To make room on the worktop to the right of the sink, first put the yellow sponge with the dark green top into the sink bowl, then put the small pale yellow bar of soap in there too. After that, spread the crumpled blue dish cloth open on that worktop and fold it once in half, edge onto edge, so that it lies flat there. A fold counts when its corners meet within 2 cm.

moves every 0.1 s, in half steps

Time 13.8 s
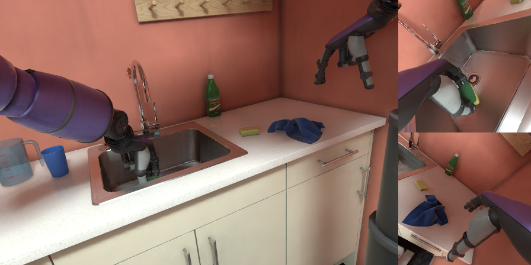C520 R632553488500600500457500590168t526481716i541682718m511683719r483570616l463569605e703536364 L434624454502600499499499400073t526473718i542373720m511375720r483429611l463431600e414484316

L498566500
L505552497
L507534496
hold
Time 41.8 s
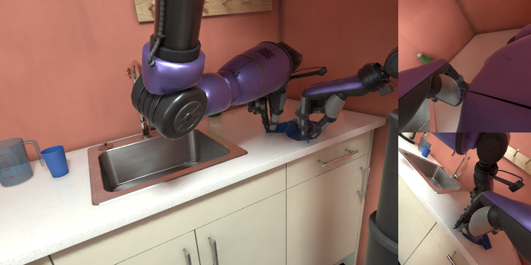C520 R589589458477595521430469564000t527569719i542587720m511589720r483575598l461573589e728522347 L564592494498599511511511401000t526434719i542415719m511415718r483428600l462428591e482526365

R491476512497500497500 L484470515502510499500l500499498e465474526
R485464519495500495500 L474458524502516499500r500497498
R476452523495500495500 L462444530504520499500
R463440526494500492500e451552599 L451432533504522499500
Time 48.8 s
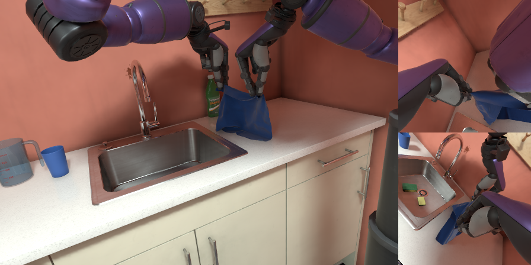C520 R549551481506600504438500579000t527570719i542588720m511589720r483575598l461573589e675532441 L520549526506599510459512410000t525434719i542415719m511416718r482425598l461427589e436483384

R556574532510534494500e523510475 L565576538506502501500
R558574533510534492500e516510477 L565578536
R556572532513534491500e509508480 L563574536506502499500
R558568534512532493500 L563568536
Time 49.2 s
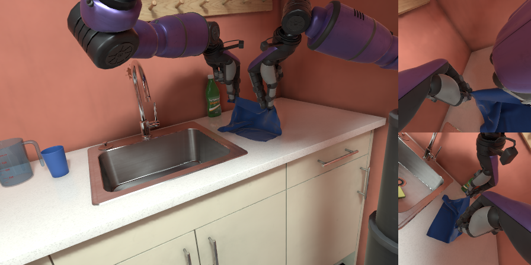C520 R561567489512599508460497592000t527570719i542588720m511589720r483575598l461573589e682535434 L533566534506599510457511410000t525434719i542415719m511416718r482425598l461427589e450489392

R556562534512530493500 L563564536506500499500
R558556534510528492500 L564558534506500499500
R556552532510526494500 L564552534
R556544532510524494500e504500501 L562544533508500502500
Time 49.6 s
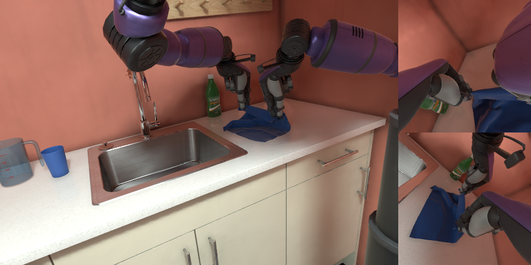C520 R573580497518598512480492598000t527570719i542588720m511589720r483575598l461573589e685536428 L546579543506599510456511411000t525434719i542415719m511416718r482425598l461427589e465493400

R555540530510522494500e501498506 L560540533
R550532531509518496500 L554532532506500499500
R543526527507516498500 L547526526506500499500
R532518520507512498500 L535516519
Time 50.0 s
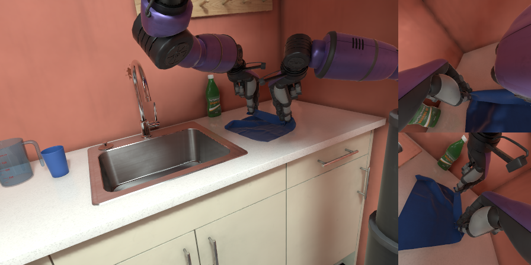C520 R584587504521597514494487599000t527570719i542588720m511589720r483575598l461573589e689536426 L557587550506599510455512412000t525434719i542415719m511416718r482425598l461427589e480494407

R522514510505508497500 L527508509
R512506501 L514502503
hold
hold
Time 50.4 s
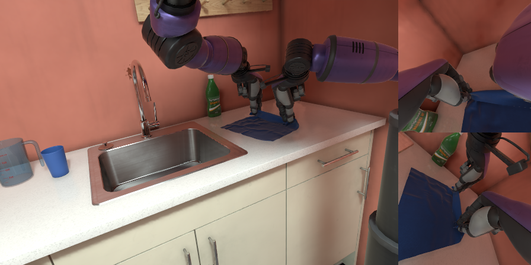C520 R587589506522596515498485599000t527570719i542588720m511589720r483575598l461573589e690536426 L560589552506599512455513412000t525434719i542415719m511416718r482425598l461427589e484495408

hold
hold
hold
R502498500 L503496495
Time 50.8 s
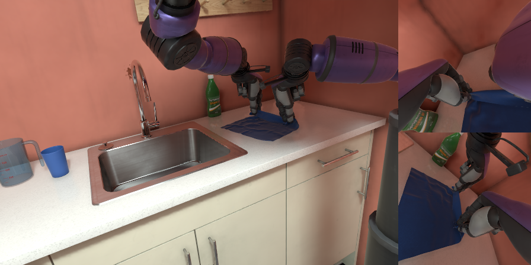C520 R587589506523596515498485599000t527570719i542588720m511589720r483575598l461573589e690536426 L560589552506599513455514412000t525434719i542415719m511416718r482425598l461427589e483495408

L503496495
L503496495
hold
hold
Re479502503 L503498495
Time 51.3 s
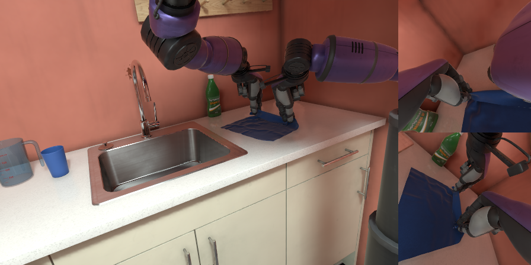C520 R587589506523596515498485599000t527570719i542588720m511589720r483575598l461573589e690536426 L561589552506599513455514412000t525434719i542415719m511416718r482425598l461427589e483495408

Re470508478
Re461512456
Re459512447
Re457512447 L501496494500502500500
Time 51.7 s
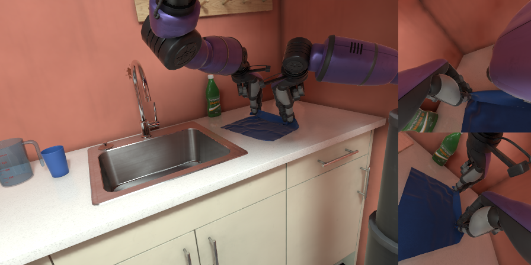C520 R587589506523596514497487599000t527570719i542588720m511589720r483575598l461573589e686539416 L561589552506599513455514412000t525434719i542415719m511416718r482425598l461427589e483495408

Re457510448 L501498494
Re463506466
hold
hold
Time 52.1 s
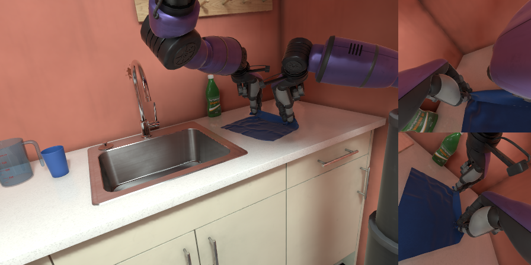C520 R587589506523596514498486599000t527570719i542588720m511589720r483575598l461573589e682541406 L560589552506599513455514412000t525434719i542415719m511416718r482425598l461427589e483495408

hold
R499496494502498500500e493498527 L497494489498500501500
R493490486500492502500e503496540 L490490483495500505500
R489484479496486501500e513492550 L481484475492500506500
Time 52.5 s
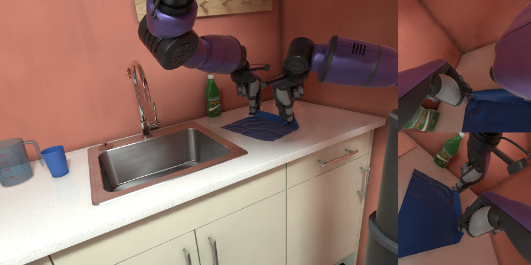C520 R585588504522596515494486599000t527570719i542588720m511589720r483575598l461573589e684540408 L559588550504599511455511412000t525434719i542415719m511416718r482425598l461427589e482495408

R486482474493482502500e512492544 L479482468490502508500
R481478467491478504500e511494531 L471478460487502509500
R476474461491474504500e510496525 L462476452483502512500
R470474456491470504500e508494525 L457476448481502512500
